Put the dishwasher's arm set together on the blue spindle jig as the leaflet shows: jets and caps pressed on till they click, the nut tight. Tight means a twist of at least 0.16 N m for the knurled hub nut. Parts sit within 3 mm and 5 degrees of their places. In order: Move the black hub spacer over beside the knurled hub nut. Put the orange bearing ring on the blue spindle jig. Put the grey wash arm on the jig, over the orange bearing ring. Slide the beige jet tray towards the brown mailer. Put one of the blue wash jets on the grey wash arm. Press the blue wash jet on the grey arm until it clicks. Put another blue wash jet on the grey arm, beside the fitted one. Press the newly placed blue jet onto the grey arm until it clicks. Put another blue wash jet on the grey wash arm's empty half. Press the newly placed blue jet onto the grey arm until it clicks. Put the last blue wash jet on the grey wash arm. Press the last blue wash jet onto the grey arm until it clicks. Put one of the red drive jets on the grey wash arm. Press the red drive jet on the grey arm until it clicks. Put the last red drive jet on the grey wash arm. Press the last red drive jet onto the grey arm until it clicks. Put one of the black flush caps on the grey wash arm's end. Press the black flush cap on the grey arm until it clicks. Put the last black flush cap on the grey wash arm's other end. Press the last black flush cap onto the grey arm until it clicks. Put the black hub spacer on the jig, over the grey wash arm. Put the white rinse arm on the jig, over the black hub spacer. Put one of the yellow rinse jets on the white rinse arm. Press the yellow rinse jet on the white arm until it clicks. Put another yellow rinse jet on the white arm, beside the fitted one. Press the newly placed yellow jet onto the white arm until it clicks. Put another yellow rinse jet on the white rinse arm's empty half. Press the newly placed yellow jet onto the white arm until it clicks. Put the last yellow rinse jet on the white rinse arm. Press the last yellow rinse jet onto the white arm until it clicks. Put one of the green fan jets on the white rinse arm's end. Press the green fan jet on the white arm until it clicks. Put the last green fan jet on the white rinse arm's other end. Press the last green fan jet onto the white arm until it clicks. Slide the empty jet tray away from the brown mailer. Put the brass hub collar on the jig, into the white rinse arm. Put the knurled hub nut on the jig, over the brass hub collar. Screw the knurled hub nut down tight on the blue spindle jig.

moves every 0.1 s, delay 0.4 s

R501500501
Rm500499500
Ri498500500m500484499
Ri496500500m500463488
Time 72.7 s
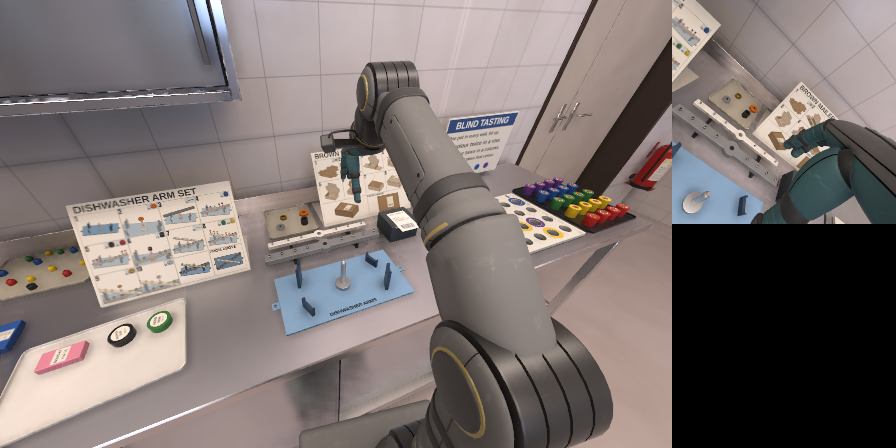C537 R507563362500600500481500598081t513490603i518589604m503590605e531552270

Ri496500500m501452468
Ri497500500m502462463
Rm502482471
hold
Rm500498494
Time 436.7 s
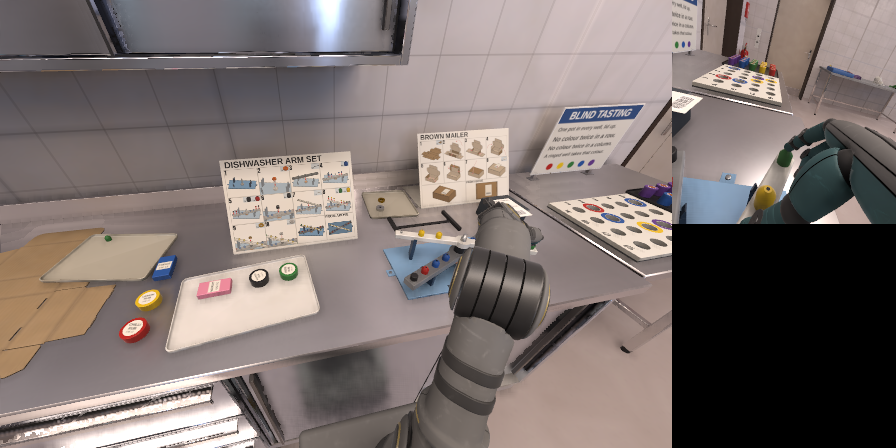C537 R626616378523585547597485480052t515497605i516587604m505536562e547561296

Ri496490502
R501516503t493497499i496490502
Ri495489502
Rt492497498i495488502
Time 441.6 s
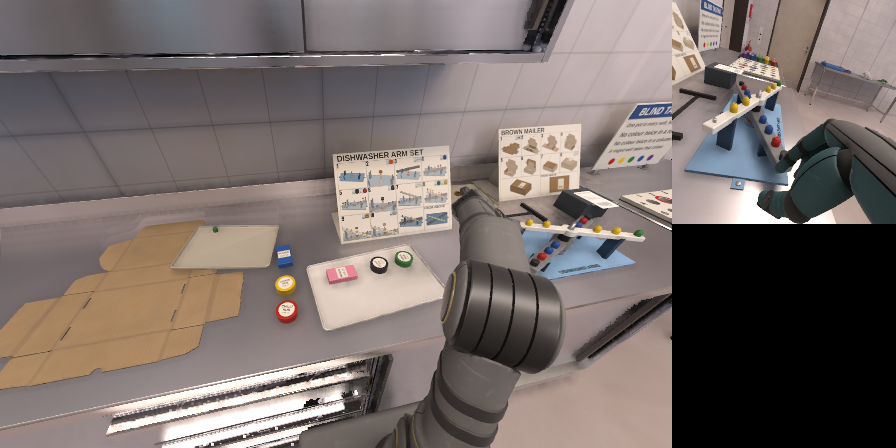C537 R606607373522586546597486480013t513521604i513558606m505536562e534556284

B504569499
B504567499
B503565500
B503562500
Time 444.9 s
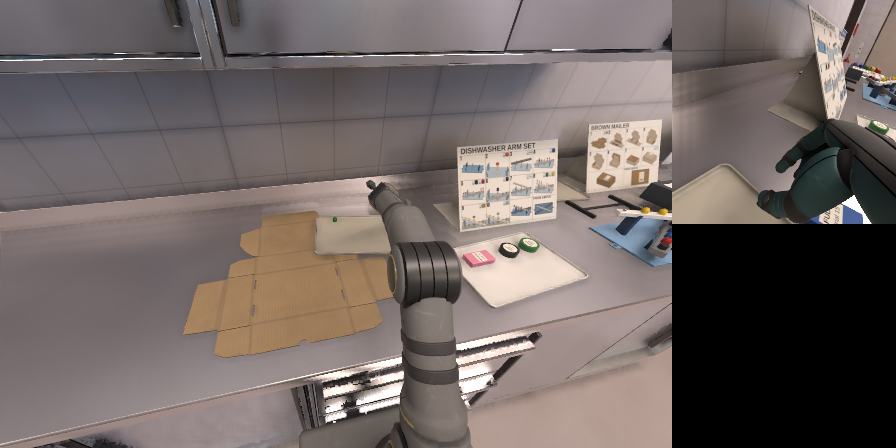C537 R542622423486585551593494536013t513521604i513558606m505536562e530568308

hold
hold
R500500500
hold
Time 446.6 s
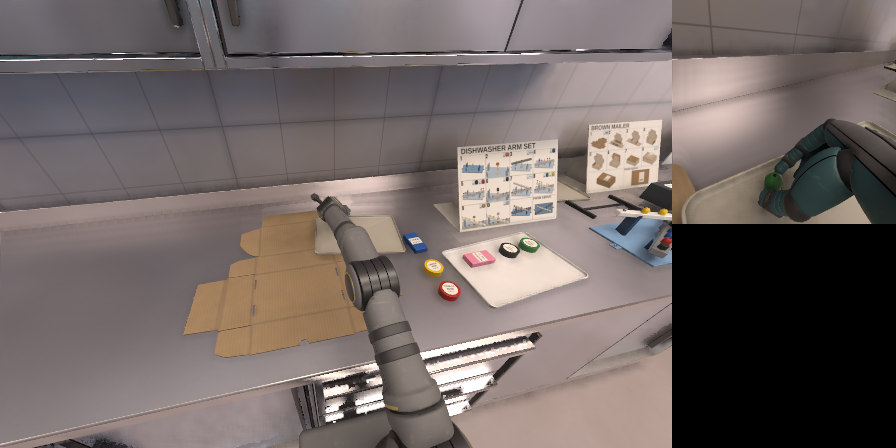C537 R499639438466582546581500559009t512524604i513554606m505536562e516592323

Rt501505499i501495499
Rt501506498m500500497
R500498500m500500497
R500494500t500506499
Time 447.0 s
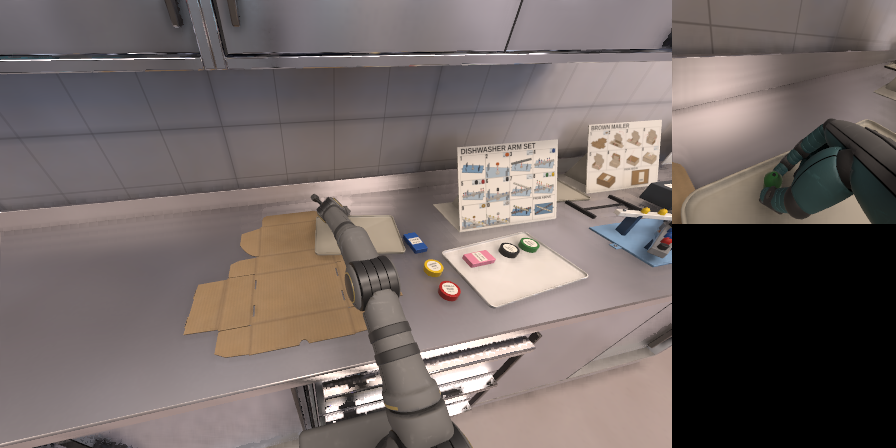C537 R499639438466582547581500559006t513525604i513551605m505536561e516592323

R504486498
R512475494t500505499i501494498m500500498
R523466488
R534461481
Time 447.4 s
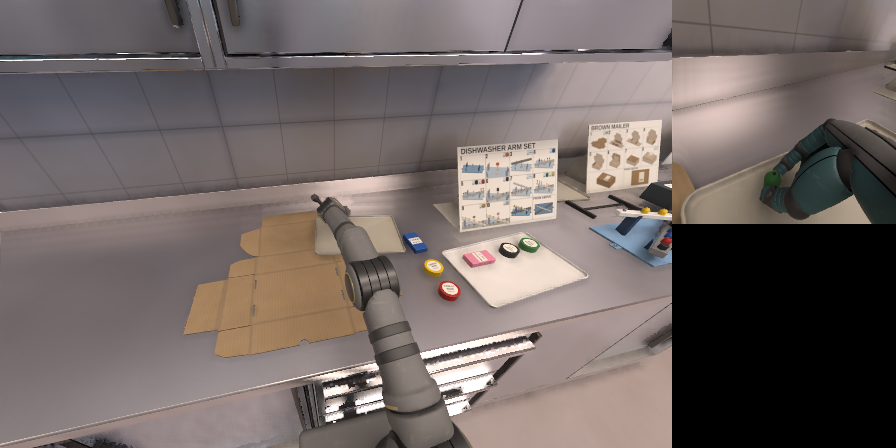C537 R499639438466582546581500559006t513526604i513551606m505537558e516592323

R542460476i500495499
R546461473t501508498i501494498
R547461473t501509498i501492498m500501498
R548462473t501509497i501491497
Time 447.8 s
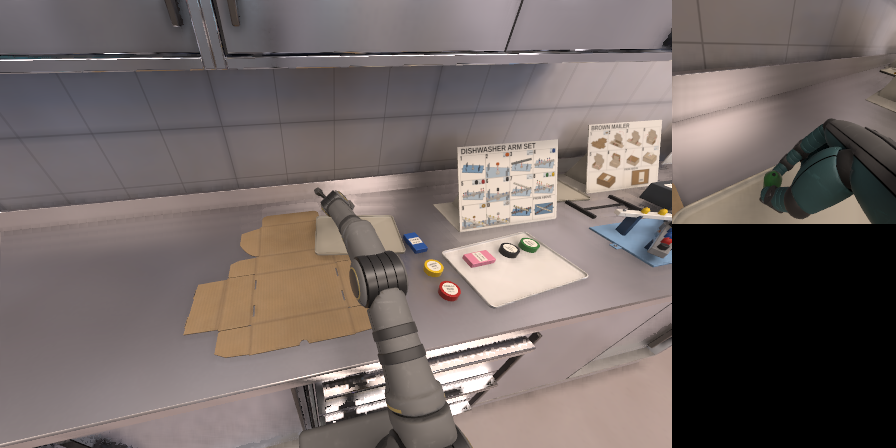C537 R505629434466582547581500559006t513525604i514551605m505537556e519583319

R548461473t501510497i501491497
R548462473t501510497i501490497m500500498
R548461473
R548462473t501511497
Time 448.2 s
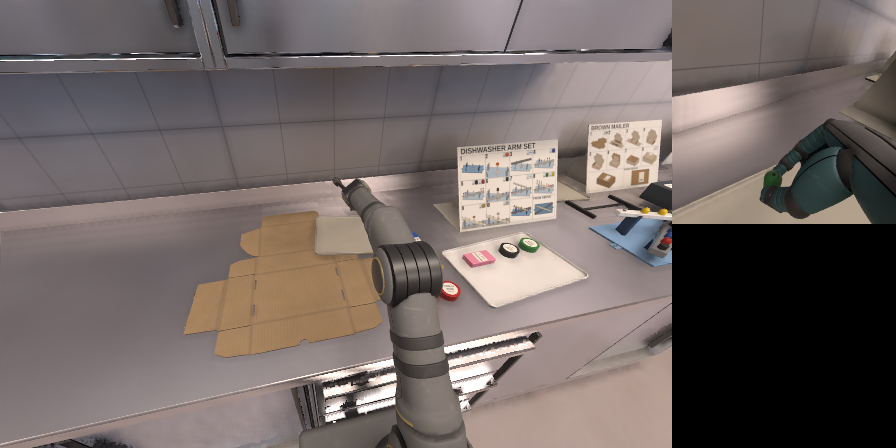C537 R519618427466582547581500559005t513526604i513551605m505537555e525572312

R545463474t501510497
R539468478t501506498i501494498
R529476483t501504499i501495499
R517486490t500503499i500497499m500500502
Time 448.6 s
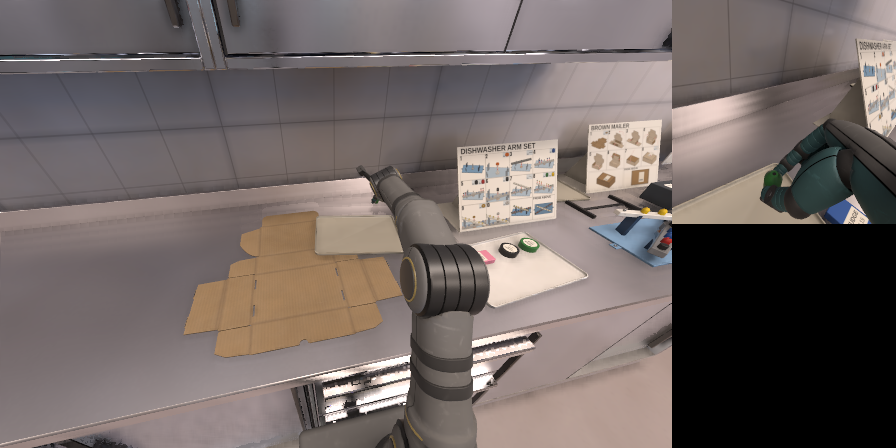C537 R537603416466582547581500559005t513526604i513550605m505537553e534561299

Rt500504499m500500503
hold
Ri501495499m500500502
Rt500505499i501495498
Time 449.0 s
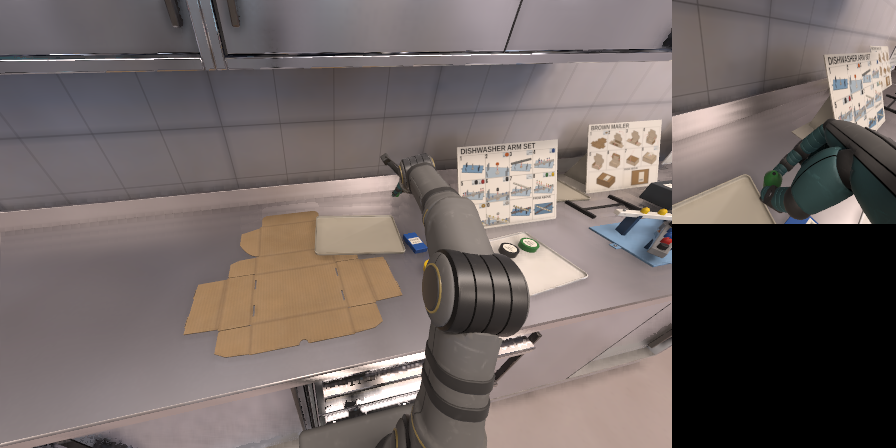C537 R548594410466582547581500559006t513526604i513551606m505537553e537558292

Ri501494498
B500497500
Rt501506499 B500491500
R502500501 B500482500
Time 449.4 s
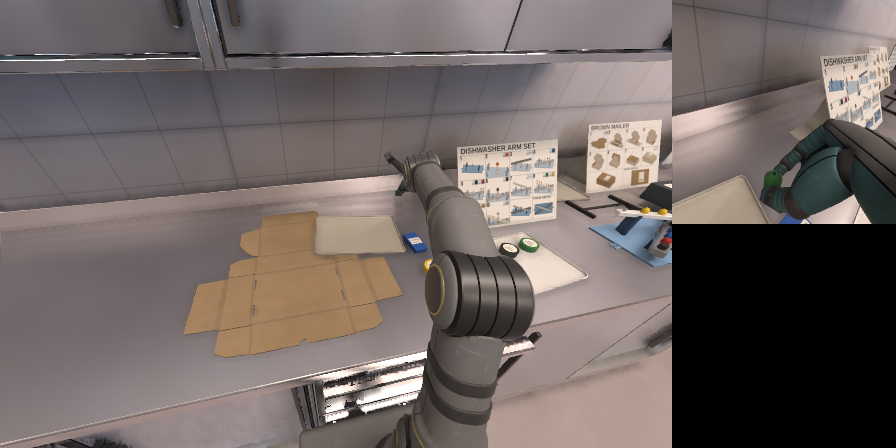C537 R548594409466582547581500559006t513526604i513551606m505537556e537558292

B500474500
B500467500
B500460501
B501453501
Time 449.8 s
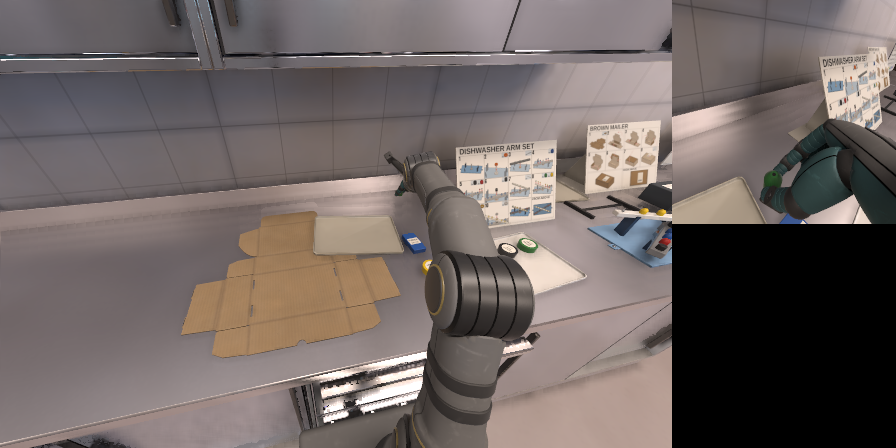C537 R548594409466582547581500559006t513526604i513551605m505537556e537558292

B501447500
B500442500
B500437501
B500433501
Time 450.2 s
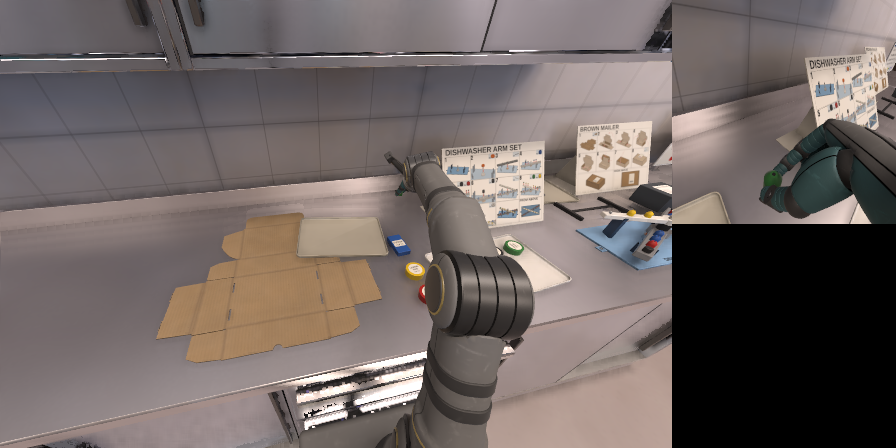C537 R549594410466582547581500559006t513526605i513551605m505537556e535558292

B501431501
B501430501
B500429500
B500428500
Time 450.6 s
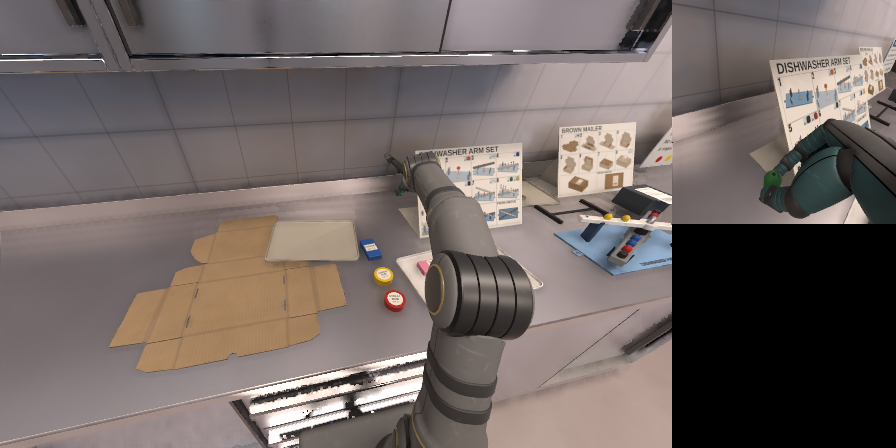C537 R548594410466582547581500559006t513526605i513551605m505537556e537558292

B500429501
B501432501
B501435501
B500438500
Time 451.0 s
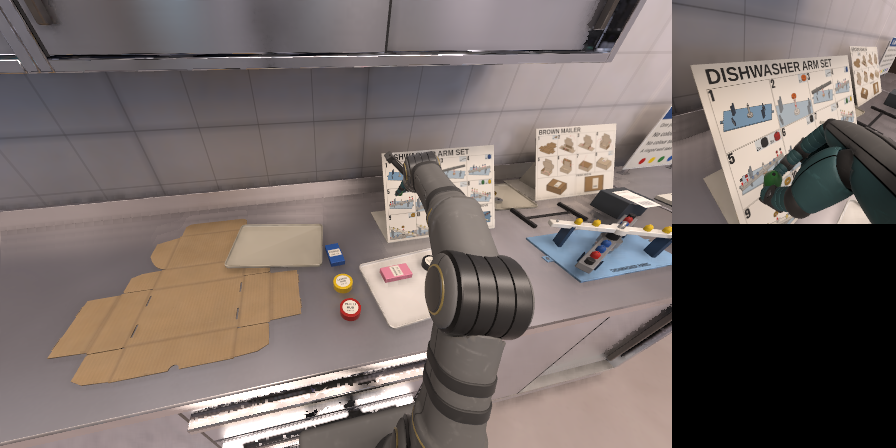C537 R548594410466582547581500559006t513526605i513551605m505537556e537558292

B500443500
B500449501
B500455501
B500461500
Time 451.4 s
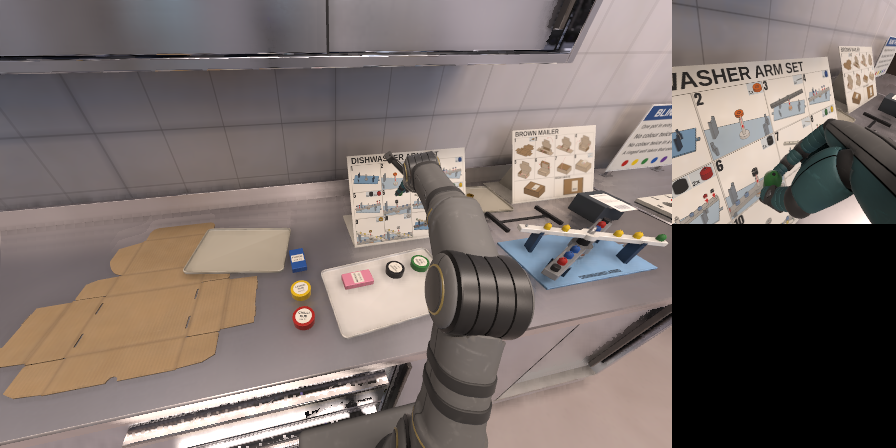C537 R548594409466582547581500559006t513526605i513551605m505537556e534558291

B501468500
B501476500
B500485500
B500493500
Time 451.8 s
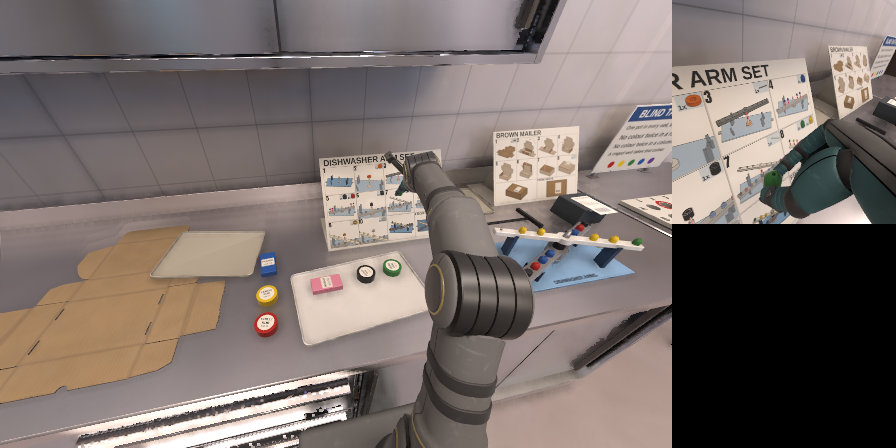C537 R548594410466582547581500559006t513526605i513551605m505537556e537558292

hold
hold
hold
hold
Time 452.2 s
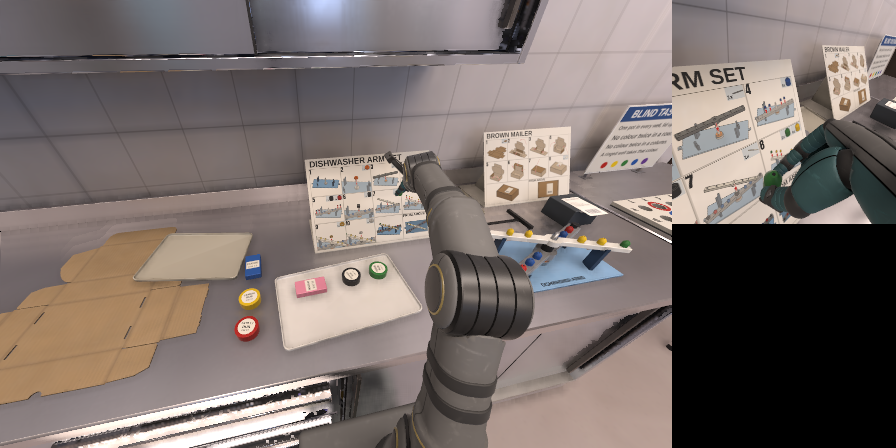C537 R548594409466582546581500559006t513526605i513551605m505537556e536558292

R513503496500502500500
R527507491500504500500
R544511486500508500500
R555514482500511500500
R561515480500513500500
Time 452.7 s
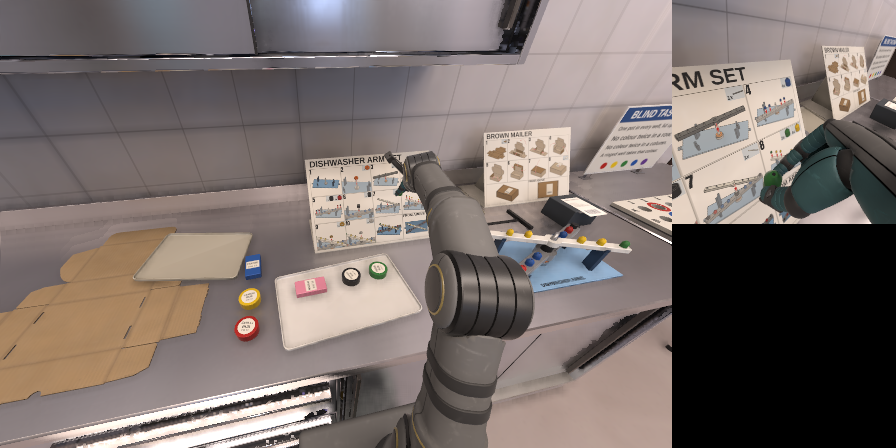C537 R548594410466582547581500559006t513526605i513551605m505537556e537558292

R564516479499515500500
R565516478499516500500
R564515478500517500500
R564516478500516500500
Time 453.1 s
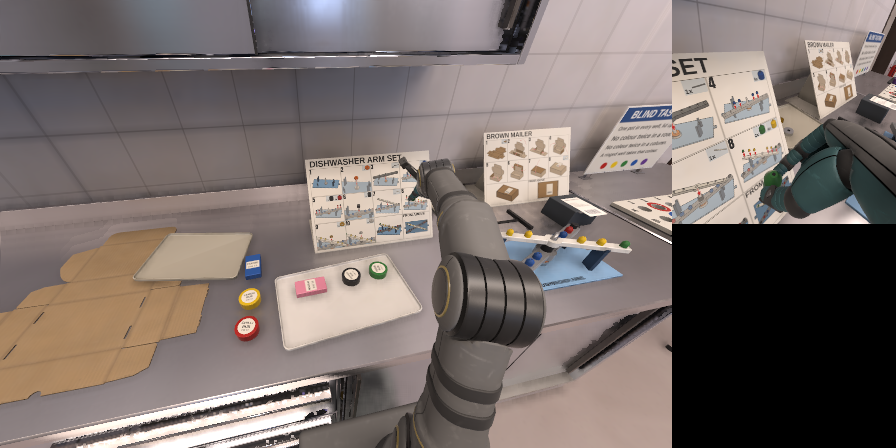C537 R563598405471582550586500551006t513526605i513551605m505537556e539557289

R564516479500516500500
R564516479499515500500
R562515480500514499500
R555514482500512499500
